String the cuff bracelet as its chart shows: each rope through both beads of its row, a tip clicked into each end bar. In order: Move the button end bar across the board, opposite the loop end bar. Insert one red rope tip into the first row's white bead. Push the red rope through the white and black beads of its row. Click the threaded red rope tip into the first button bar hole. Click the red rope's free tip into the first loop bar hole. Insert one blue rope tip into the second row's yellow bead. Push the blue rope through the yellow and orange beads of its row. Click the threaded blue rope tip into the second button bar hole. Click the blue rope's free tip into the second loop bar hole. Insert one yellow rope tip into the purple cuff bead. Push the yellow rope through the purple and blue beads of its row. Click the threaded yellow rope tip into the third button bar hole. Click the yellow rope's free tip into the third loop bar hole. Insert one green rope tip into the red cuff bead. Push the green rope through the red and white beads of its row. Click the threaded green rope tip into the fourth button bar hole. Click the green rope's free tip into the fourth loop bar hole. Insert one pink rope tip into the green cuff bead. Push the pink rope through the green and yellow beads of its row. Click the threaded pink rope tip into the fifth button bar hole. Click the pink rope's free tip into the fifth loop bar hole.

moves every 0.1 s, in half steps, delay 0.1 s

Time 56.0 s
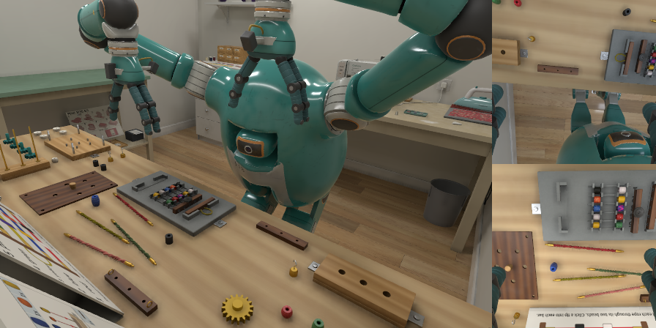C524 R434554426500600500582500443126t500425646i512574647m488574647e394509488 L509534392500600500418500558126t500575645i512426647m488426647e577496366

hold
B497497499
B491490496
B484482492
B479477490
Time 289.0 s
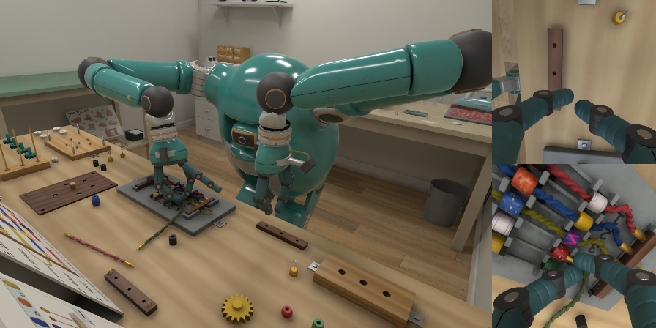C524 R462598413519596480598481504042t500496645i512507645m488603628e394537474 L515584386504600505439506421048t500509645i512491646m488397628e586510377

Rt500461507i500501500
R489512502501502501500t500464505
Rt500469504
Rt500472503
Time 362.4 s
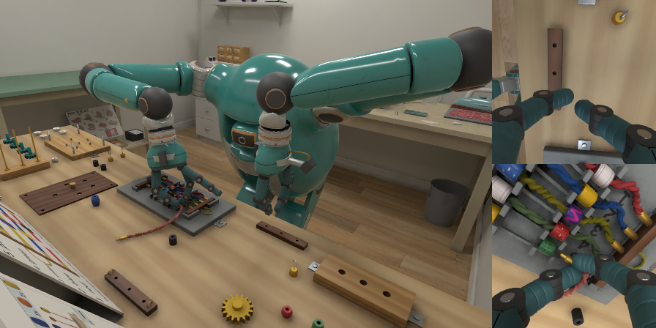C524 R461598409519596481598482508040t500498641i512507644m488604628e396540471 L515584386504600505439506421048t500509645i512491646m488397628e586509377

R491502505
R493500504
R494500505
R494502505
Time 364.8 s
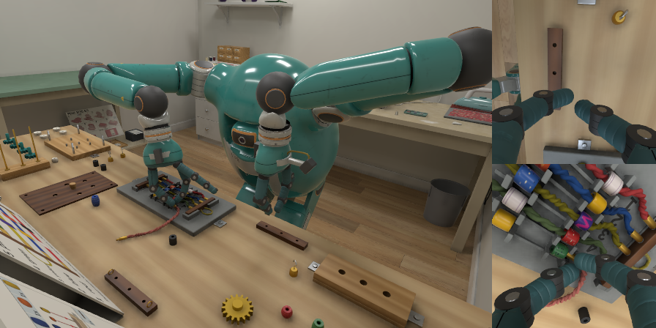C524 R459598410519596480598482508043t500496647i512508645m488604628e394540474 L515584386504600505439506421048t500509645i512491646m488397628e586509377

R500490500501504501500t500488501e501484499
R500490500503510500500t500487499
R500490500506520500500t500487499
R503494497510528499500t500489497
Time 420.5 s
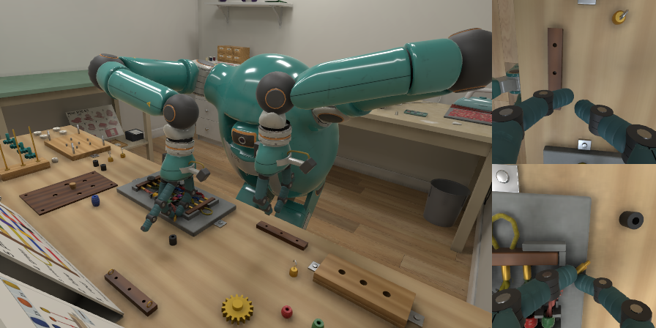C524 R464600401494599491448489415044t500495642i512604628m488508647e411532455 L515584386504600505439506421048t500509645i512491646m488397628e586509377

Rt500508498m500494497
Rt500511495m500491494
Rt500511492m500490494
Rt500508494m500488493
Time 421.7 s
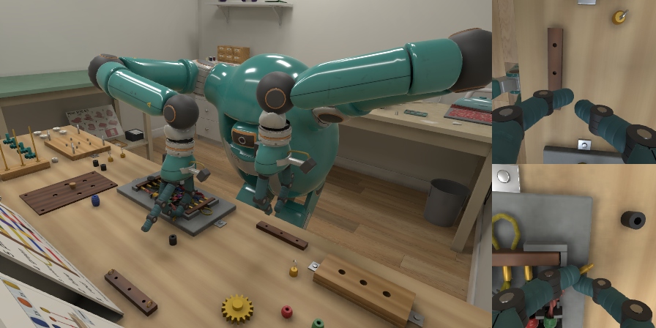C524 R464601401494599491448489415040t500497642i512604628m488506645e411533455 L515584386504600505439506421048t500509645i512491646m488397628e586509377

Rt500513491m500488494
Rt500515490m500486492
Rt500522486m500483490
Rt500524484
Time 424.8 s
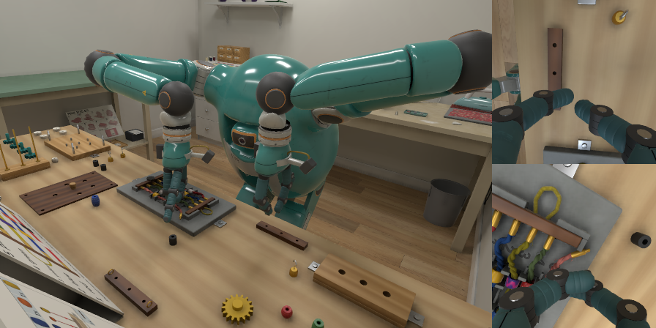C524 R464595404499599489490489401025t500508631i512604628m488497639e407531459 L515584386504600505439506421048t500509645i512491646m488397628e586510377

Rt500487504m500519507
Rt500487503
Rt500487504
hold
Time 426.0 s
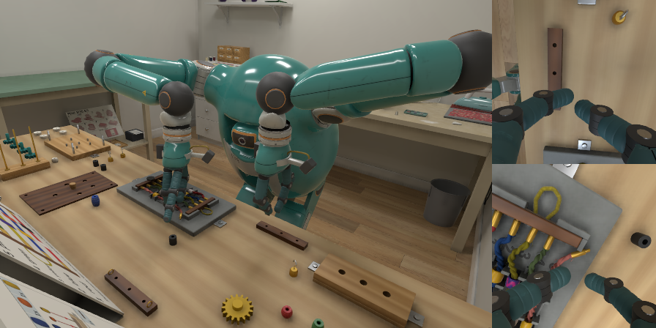C524 R464595404499599489490489401056t500488641i512604628m488517647e407531459 L515584386504600505439506421048t500509645i512491646m488397628e586510377

Rt500503504
hold
hold
hold
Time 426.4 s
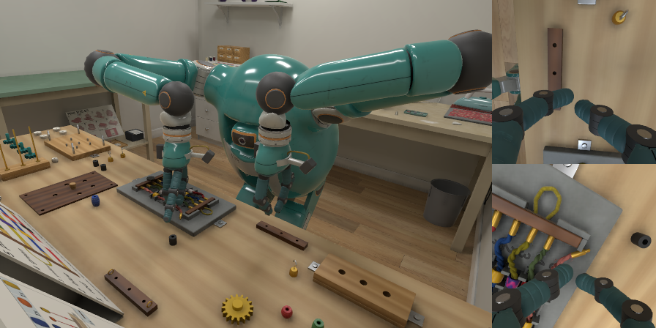C524 R464595404499599489490489401048t500490645i512604628m488508647e407531459 L515584386504600505439506421048t500509645i512491646m488397628e586510377

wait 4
R492496500500486500500
R482492501500474500500
R476490501500468500500
R482490501500470500500
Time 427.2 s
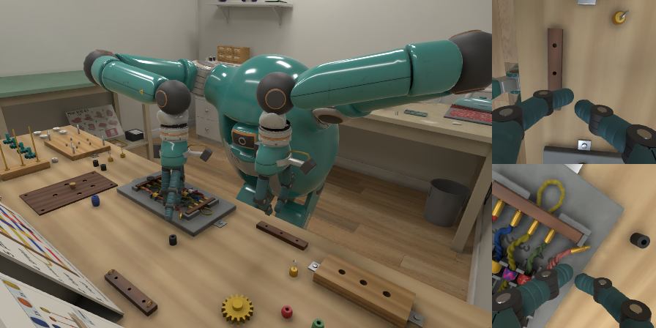C524 R462594404500599489502489401048t500490645i512604628m488508647e405531461 L515584386504600505439506421048t500509645i512491646m488397628e586510377

R489494500501482501500
hold
hold
R500500500500500500500
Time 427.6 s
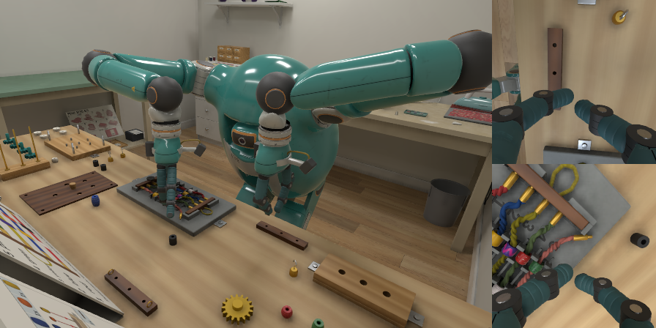C524 R460593404501599490514490401048t500490645i512604628m488508647e404531462 L515584386504600505439506421048t500509645i512491646m488397628e586510377

R500500500500504500500
R504500502500522500500
R508500503500542500500
R511500503499552499500e509486492
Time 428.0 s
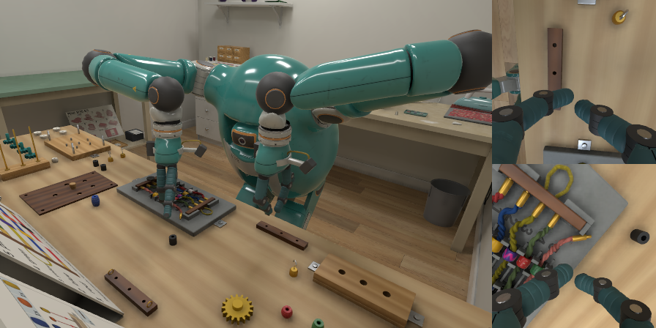C524 R460593405499599490497490401048t500490645i512604628m488508647e405530461 L515584386504600505439506421048t500509645i512491646m488397628e586510377

R510500502499552499500
R508498503500552500500
R508498503500552500500
R511502503500552500500
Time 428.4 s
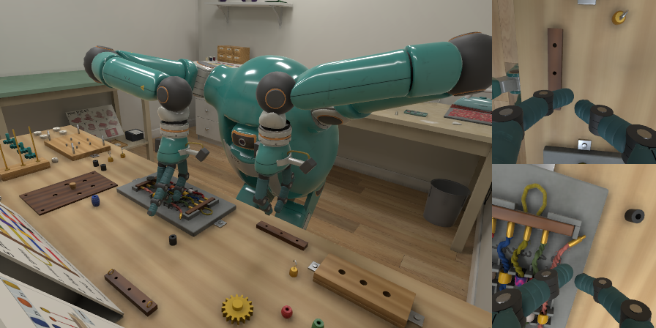C524 R462593405496599490459490410048t500490645i512604628m488508647e408528459 L515584386504600505439506421048t500509645i512491646m488397628e586511377

R510500502500548500500
R506500500500530500500
R501500501500510500500
R500500500
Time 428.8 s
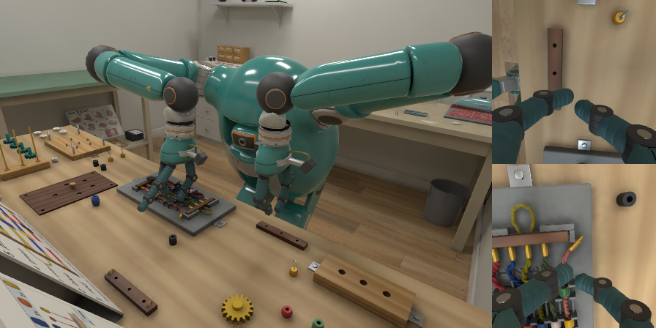C524 R464593406494599492439490422048t500490645i512604628m488508647e409528458 L515584386504600505439506421048t500509645i512491646m488397628e586511377

hold
R503502497
R514520489
R522538479500498500500
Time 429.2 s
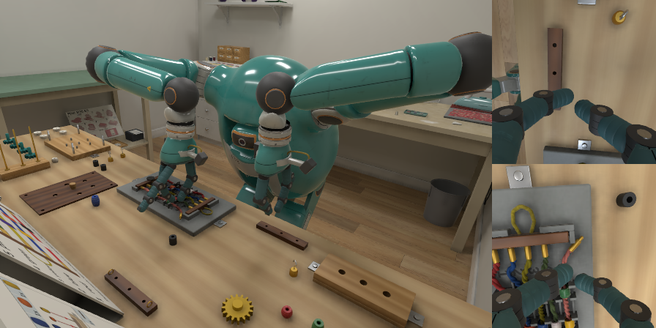C524 R465594405494599492439490421048t500490645i512604628m488508647e410529456 L515584386504600505439506421048t500509645i512491646m488397628e586511377

R517536484
R507522493500498500500e507504493
R503512497499488499500t500500501
R501508499499478499500t500501500
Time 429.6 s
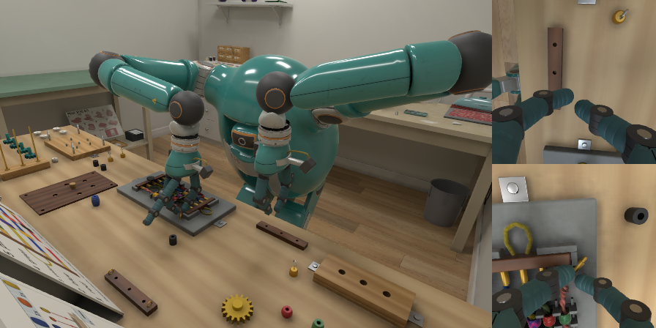C524 R467599403494599492442490419046t500492644i512604628m488508647e412531454 L515584386504600505439506421048t500509645i512491646m488397628e586510377

R500506500499472499500t500502499
R500504500500474500500t500503498
R500506500500484500500t500503498
R500506497t500503498
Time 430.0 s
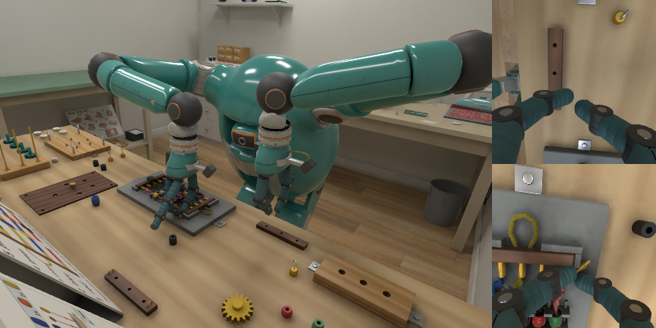C524 R467600403496599491457490410044t500495643i512604628m488508647e411532455 L515584386504600505439506421048t500509645i512491646m488397628e586510377

R500506497
Rt500501499m500501500
Rt500500499m500501499
hold
Rt500506497m500495495
Rt500511495m500491494
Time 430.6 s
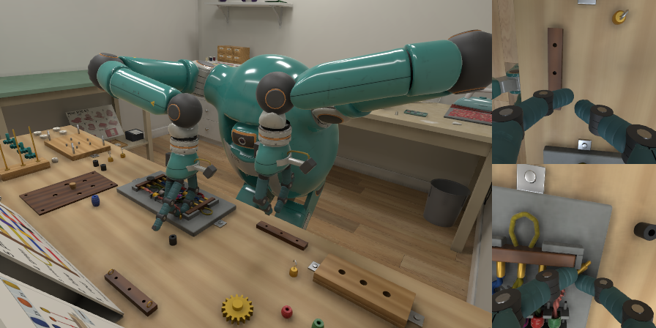C524 R467600403496599491457490410043t500495641i512604628m488507645e411532455 L515584386504600505439506421048t500509645i512491646m488397628e586510377

Rt500514493
Rt500517492m500490495
Rt500518491m500487495
Rt500519489m500484494
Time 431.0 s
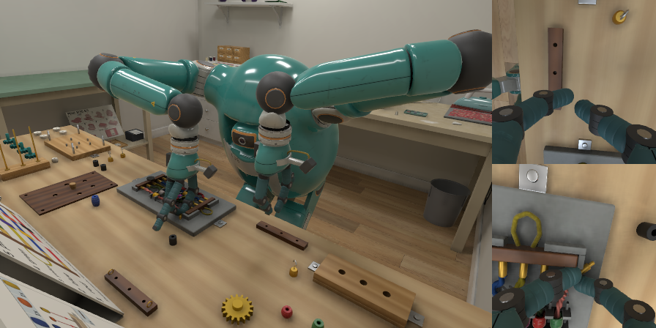C524 R467601404496599491457490410039t500499641i512604628m488507644e411532455 L515584386504600505439506421048t500509645i512491646m488397628e586510377

Rt500518488
Rt500515490m500483493
Rt500513491m500482491
hold
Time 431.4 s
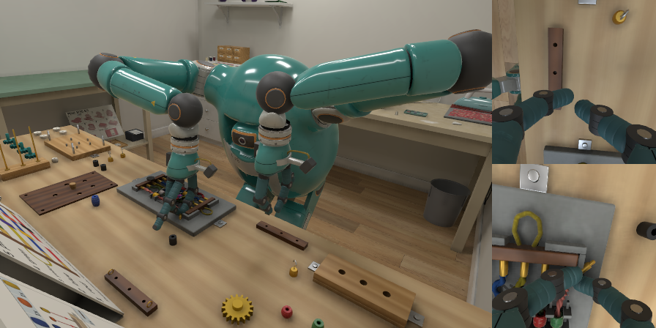C524 R467600404496599491457490410039t500499642i512604628m488505645e411532455 L515584386504600505439506421048t500509645i512491646m488397628e586510377

hold
hold
Rt500517488m500490493
Rt500517487m500489493
hold
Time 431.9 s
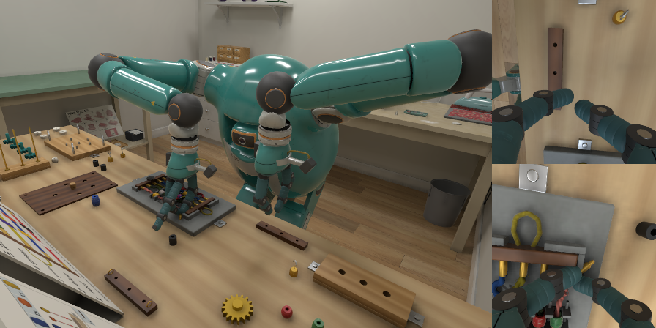C524 R467601404496599491457490410039t500499641i512604628m488506644e411532455 L515584386504600505439506421048t500509645i512491646m488397628e586510377

Rm500488493
Rm500487493
hold
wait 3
R496496498500486500500
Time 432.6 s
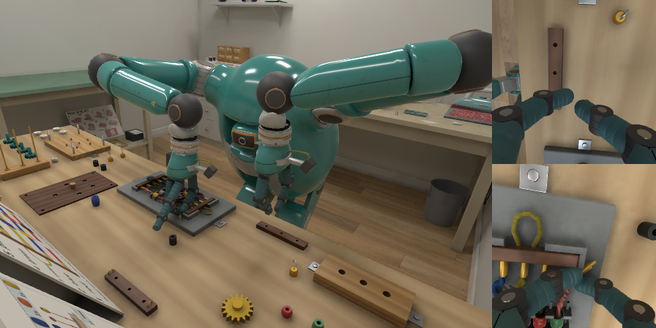C524 R467601404496599491457490410039t500499641i512604628m488506644e411532455 L515584386504600505439506421048t500509645i512491646m488397628e586510377

R494492503500472500500
R494494508499458499500
R495498513499448499500t500510492m500491495
R495498513500446500500
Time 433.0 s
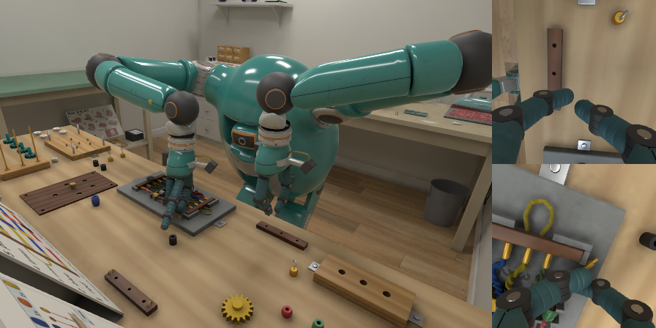C524 R466600405499599489486489402029t500507635i512604628m488504642e408533458 L515584386504600505439506421048t500509645i512491646m488397628e586510377

R498498510500456500500e488498511
R500500506500478500500m500490495e496494504 Le500500500
hold
hold
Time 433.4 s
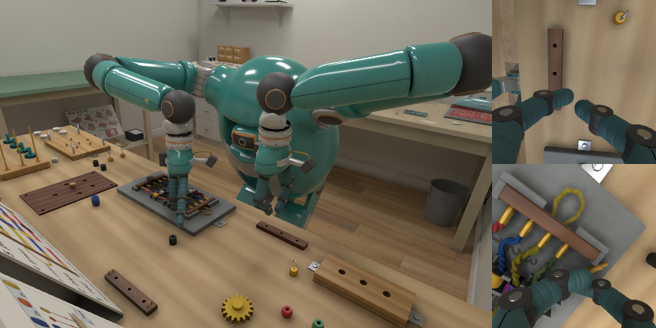C524 R466599406501599489506489401029t500507635i512604628m488504642e407532459 L515584386504600505439506421048t500509645i512491646m488397628e586510377

hold
hold
R500490500 L500500500
R499482499
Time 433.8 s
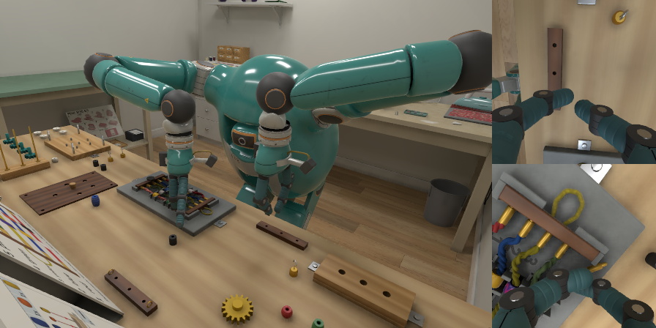C524 R466599407501599489505489401029t500507635i512604628m488504642e407532459 L515584386504600505439506421048t500509645i512491646m488397628e586510377

R499478499
R500478500
R500486500
hold
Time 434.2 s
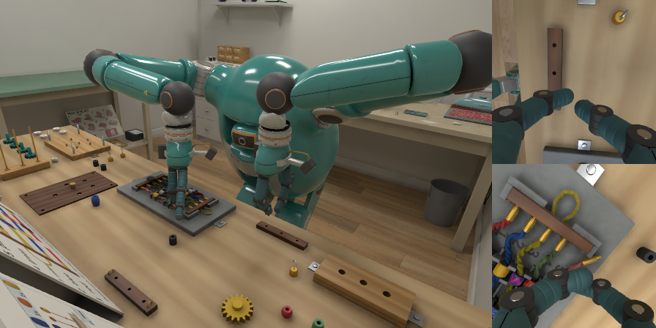C524 R465595406501599489505489401029t500508635i512604628m488504642e407530460 L515584386504600505439506421048t500509645i512491646m488397628e586510377

hold
Rt500501497m500510505
Rt500485504m500514505
Rt500486503
Rt500485504
